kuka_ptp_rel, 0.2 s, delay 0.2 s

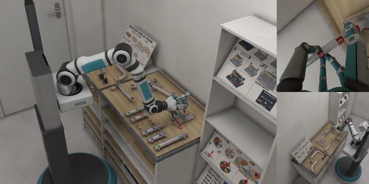R joints 29 58 103 -34 -63 -80, 735 -230 159, 98 3 -19, -3 100 -1, 16, tips 0 -23 146, 89 -29 145, 5 11 146, -8 11 146, -89 -29 145. Torso joints 719. Base. Camera -228 -1590 1488, 34 72 -60, 91 -42 1

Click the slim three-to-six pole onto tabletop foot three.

PTP_REL {A1 0.14, A2 -0.25, A3 0.45, A4 -0.08, A5 -0.21, A6 -0.09}
GRIP(19.8)
SET_thumb({thumb_x 0.0, thumb_y -1.4, thumb_z -0.3})
SET_middle({middle_x 1.6, middle_y 0.5, middle_z -0.4})
SET_ring({ring_x -1.1, ring_y 0.5, ring_z -0.3})
